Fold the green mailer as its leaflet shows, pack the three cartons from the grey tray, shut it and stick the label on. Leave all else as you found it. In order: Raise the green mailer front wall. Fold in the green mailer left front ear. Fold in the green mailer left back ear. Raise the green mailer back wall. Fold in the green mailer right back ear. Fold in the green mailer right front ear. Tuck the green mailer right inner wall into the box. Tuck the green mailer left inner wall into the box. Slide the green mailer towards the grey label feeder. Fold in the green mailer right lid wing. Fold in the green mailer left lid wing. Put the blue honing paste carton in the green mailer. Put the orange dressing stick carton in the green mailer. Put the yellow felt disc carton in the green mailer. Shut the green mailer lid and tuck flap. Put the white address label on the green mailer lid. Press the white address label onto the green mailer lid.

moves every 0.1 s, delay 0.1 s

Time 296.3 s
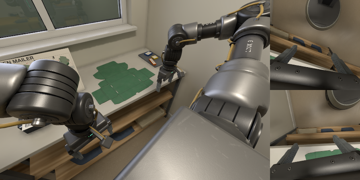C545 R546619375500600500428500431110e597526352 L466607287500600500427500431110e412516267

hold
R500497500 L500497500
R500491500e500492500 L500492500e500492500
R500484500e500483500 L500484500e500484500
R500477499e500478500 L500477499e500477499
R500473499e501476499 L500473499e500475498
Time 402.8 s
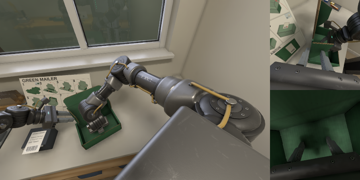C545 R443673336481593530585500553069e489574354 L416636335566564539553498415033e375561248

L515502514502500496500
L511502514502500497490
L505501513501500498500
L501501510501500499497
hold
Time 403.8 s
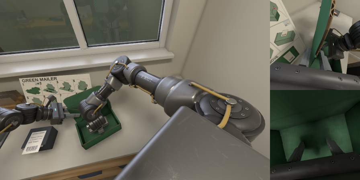C545 R443673335481593530585500553069e488574354 L419636339568560541553498415038e377564250

R503487497 L478496481
R505465495 L476494477
R510449498498500501500e506460511 L479495470497496503500
R519449501498499501500 L484497464493492507505
R532461509496498502500 L489501465489487512500
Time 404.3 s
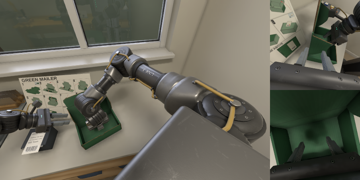C545 R448656334481594528584502554069e492560358 L410634325563565542558496419045e368557237

R542474517494498503500 L494506469486483515503
R548482523493497503500 L497508471484481517500e499468496
R551484523493497503500 L497506472484481517500
R550484522494499503500 L497504476487484514500
R550486523495502503500 L497504480490488511500
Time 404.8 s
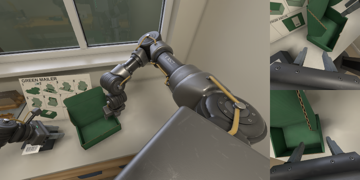C545 R472646344474595517582512556069e528554372 L406637310529588538582498442048e366543233

R552490528497508501500 L498503488494493506500
R555495533498515499500 L499501496498498502503
R558499537500520498500e564496495 L499500500499500500500
R559501537501523497500e556496492 L500500500
R559502537502524497500e553498488 L501500500500500500500
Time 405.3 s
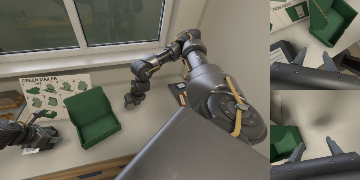C545 R501643361480596521594513532069e565551371 L406637307522591534585499447051e368541235

R559501538502525496500
R559501538502525496500 L500500500
R559502538502525496500
R559502537502525496500
R559501537502525496500
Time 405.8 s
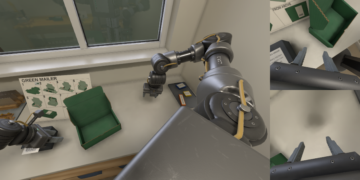C545 R532644380497596529599507487069e589553362 L406637307522591534585500447051e368541235

R559501536502525497500
R560501537502525496500
R559501536502524496500
R559501536502524496500
R559501536503525496500
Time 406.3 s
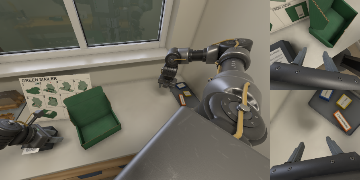C545 R563644399516595528584502446069e601555354 L406637307522591535585500447051e368541235

R559501536503525496500
R558501536502525496500
R558501536502524496500e490498509
R554506536502523497500e481498515
R547514536502521497500
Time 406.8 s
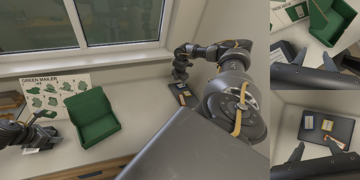C545 R594646417532593519553500415069e598555356 L406638307522591535585500447051e368541236

R530526532502514497500
R513535526502507498500
R502535518
R497526512
R496514506
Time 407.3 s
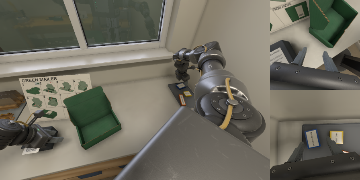C545 R603661428537592516540500408069e581565365 L406638307522591534585500447051e368541235

R497505502
hold
hold
hold
hold
hold
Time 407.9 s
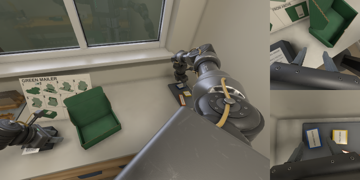C545 R602662429537591517541500409069e579566366 L406638307522591534585500447051e368541235

R500499499 L501499498
hold
hold
hold
R500511502
R500523504
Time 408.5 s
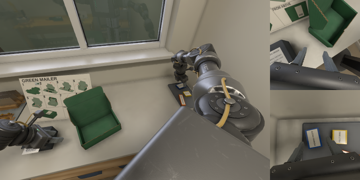C545 R602662429537592517540500409069e578567366 L406638307522591534585500447051e368541235

R500525503
R500519502500500500497
R499510501
R499505500
R499501501500500500497
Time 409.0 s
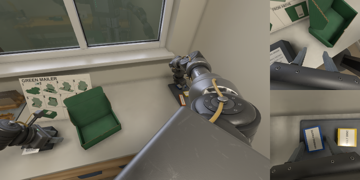C545 R602672430537592516540500409066e572575366 L406638307522591534585500447051e368541235

hold
R500500501500500499497
hold
R500500500500500500497
hold
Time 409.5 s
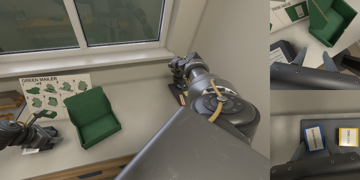C545 R602672431537591516540500409057e571576367 L406638307522591534585500447051e368541235

R500500499500500500497
hold
R500499500500500500497
R500493500
R500481499
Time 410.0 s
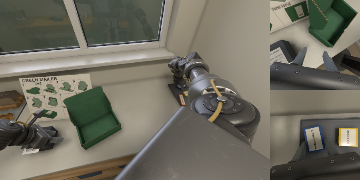C545 R601671431537591516540500409054e571575367 L406638307522591534585500447051e368541235

R501467494
R502454487
R497453478500497500500
R485459471500492500500
R469472466500487500500
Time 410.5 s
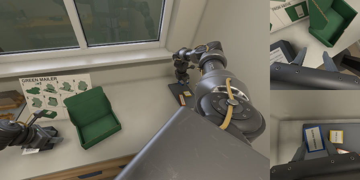C545 R601653425537591518543500410054e592558360 L406638307522591534585500447051e368541235

R455486464499482500500
R447496463499479500500
R444499463499478500500
R445501463499478500500
R444501463500478500500
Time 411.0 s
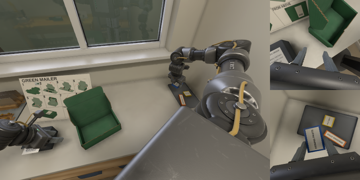C545 R576647406529591529571500429054e600556355 L406638307522591534585500447051e368541235

R444502462499478500500
R443501462499478500500e478499515
R443501462499478500500e471498518
R443501462499478500500e463499520
R443501461499478500500e456500522
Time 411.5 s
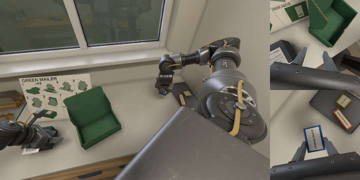C545 R547647387515591538593500463054e587555363 L406637307522591534585500447051e368541235

R444501461499478500500e447497522
R444501461499479501500e439493521
R443501461500478500500e427490519
R443500461500478500500e419491513
R443500461499478500500e414488507
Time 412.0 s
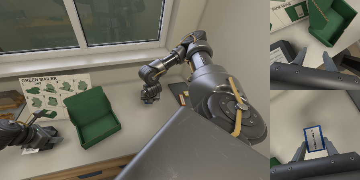C545 R518649367500591541600500501054e553554373 L406639307522591534585500447051e368542235

R446501462499480500500e417492499
R444498462500481500500e416494490
R444500462500484500500e415492481
R443500463500486500500e422492475
R442499464500488500500e433494472
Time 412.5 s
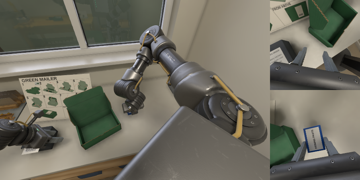C545 R489647348486591539594500534054e509548367 L406637307522591534585500447051e368541235

R442500464500489500500e441498470
R443500465500489500500e450498470
R445501467499490500500e459502472
R444500475500492501500e469500476
R444500485
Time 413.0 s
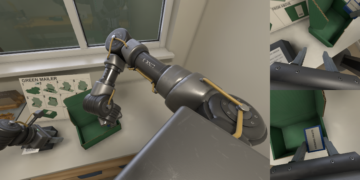C545 R459648331480592535586499551054e484547352 L406637307522591534585500447051e368541235

R445502493500498501500
R445504497
R455516499
R471534500
R488545500500500500500
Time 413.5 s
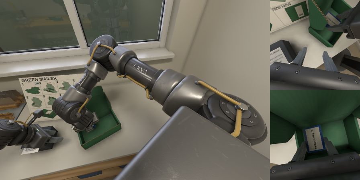C545 R431655328478591534584500554054e475555344 L407637307522591535585500447051e368540235

R497546501
R501537501
R502526501
R502514500500500501508
R501506500
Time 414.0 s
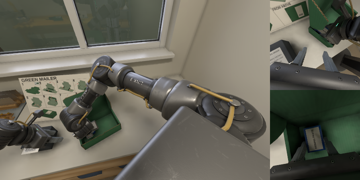C545 R430671327478592534584500554054e474568341 L406637307522591534585500447051e368540235

hold
hold
hold
hold
hold
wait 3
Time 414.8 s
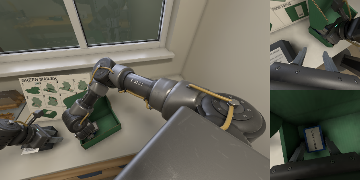C545 R431672328478591534584500554062e475569342 L406637307522591534585500447051e368540235

R501486500
R501471500
R501457500
R504451500
R519456507
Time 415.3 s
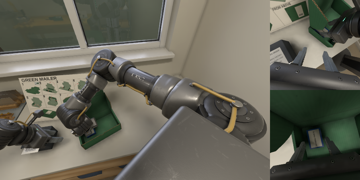C545 R432654328478591534584501554062e476557344 L406637307522591535585500447051e368540235

R536468514
R551483521
R558494526500501499500e537490530
R560500530500502499500
R558500532500503500500
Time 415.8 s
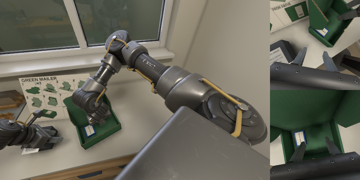C545 R456647338478591534585500553062e493549359 L406637307522591534585500447051e368541235

R558501534500504500500
R558500535500504499500
R557500534500504499500e570499523
R558500533500505499497e576500518
R559500530499506500500e589508512
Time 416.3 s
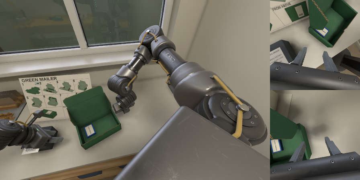C545 R486648356481592536588500547059e529550372 L406637307522591534585500447051e368541235

R561499527498507500500e596511505
R564499525497509499500
R564498524497509499497
R563499522496509499500
R563498522496510499500
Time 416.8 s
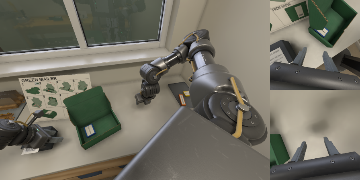C545 R518647369487594533594501533056e577553367 L406637307522591534585500447051e368541235

R563498522496510499500
R564498521497510499497
R564499521497509499500
R563498522496509499497
R563498522496509499500
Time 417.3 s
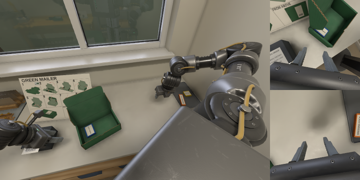C545 R551646380494596528599502517050e610557346 L406637307522591535585500447051e368541235

R563498521496510499500e531509465
R563499521496510498500e524510471
R562500521497509498497e516508478
R561504521497509499500e511505484
R555510519497509499500e506502491
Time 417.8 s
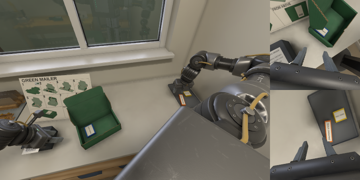C545 R584646391499598521600501500047e622561332 L406637307522591535585500447051e368541235

R540524514498506499500e499502501
R522536508499503499500
R508535503
R502526501
R499514500
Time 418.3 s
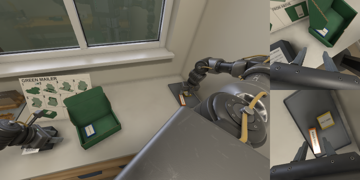C545 R596662395501598519600500494047e620561335 L406637307522591534585500447051e368541235

hold
hold
hold
hold
R498511500500500500497e494494509
R497522499e487493517
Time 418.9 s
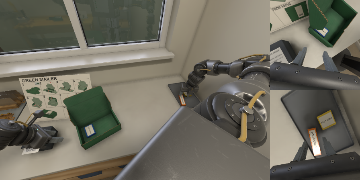C545 R596663395501598519600500494047e618560337 L406637307522591534585500447051e368541235

R498525498
R499518500500500500497
R499511499
R498504500500500500497
R499501499
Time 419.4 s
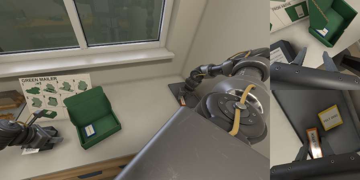C545 R595672394501598519600500494038e613559343 L406637307522591534585500447051e368541235

R499501500500500500497
hold
R500500500500500500497e500498502
R500499500e500498501
R500499499500500500497e500499501
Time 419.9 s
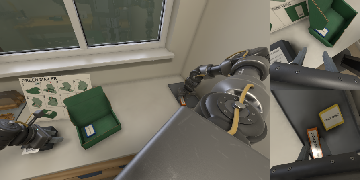C545 R594673394501598519600500494032e613559343 L406637307522591534585500447051e368541235

Re500499501
R500499500500500500497
hold
hold
R500487500
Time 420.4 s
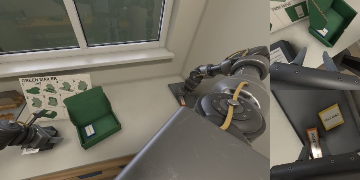C545 R594672394501598519600500494030e613558344 L406637307522591534585500447051e368541235

R500472500
R499457499
R495450497
R480455491500497500500
R463466484500494500500
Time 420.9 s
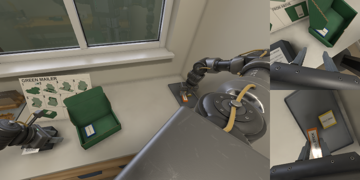C545 R593654394501598519600500494029e620556335 L406637307522591534585500447051e368541235

R447481479500492500500
R440493476500491500500
R437500474500490500500
R437501473499490500500
R438500473499490500500
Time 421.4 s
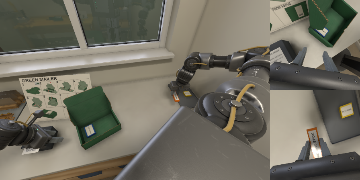C545 R565648382499598519600499510029e613555344 L406637307522591534585500447051e368541235

R438500473500490500500
R438500473500491500500
R438500474499491500500e447503538
R438500474499490500500e440500537
R438499474500490500500e434500534
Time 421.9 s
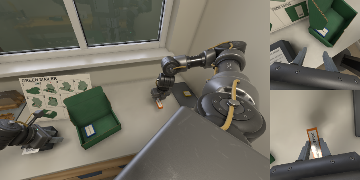C545 R532648368496598519596499527029e587557363 L406637307522591534585500447051e368541235

R439500473500490500500e429502528
R438500472499491501500e423496522
R439500471499491501500e418492516 Le500499501
R440499471500492500500e415486510
R440499469500493500500e415489502
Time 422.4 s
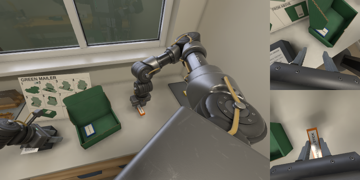C545 R500647354492598517590500543029e547554373 L406637307522591534585500447051e368540235

R442500467500494500500e420497494
R443499466500495500500e421493486
R443499465500496500500e425489479
R443499465500496501500e431493475
R444501469500496501500e440500473
